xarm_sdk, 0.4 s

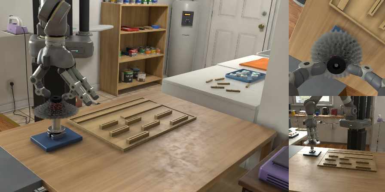R 622 3 161, 0 0 -100, 47 88 0, 42, tips 0 -34 158, 30 125 157, 0 32 160, -30 125 157. Base. Camera 1655 -3 529, -91 27 -32, 26 96 7
arm.set_servo_cartesian([622.4, 3.0, 161.4, -179.8, 0.1, 152.1])
arm.set_gripper_position(235)
arm.move_thumb(0.0, -33.8, 157.8)
arm.move_index(30.3, 124.7, 156.9)
arm.move_middle(0.0, 31.6, 160.0)
arm.move_ring(-30.3, 124.6, 157.1)
base.move(0.0, 0.0, 0.0)

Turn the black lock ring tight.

arm.set_servo_cartesian([621.4, 2.3, 160.8, -180.0, -0.2, 202.0])
arm.set_gripper_position(232)
arm.move_thumb(0.0, -33.8, 157.7)
arm.move_index(30.3, 124.4, 157.2)
arm.move_middle(0.0, 32.0, 159.9)
arm.move_ring(-30.3, 124.6, 157.3)
base.move(-0.1, 0.0, 0.0)
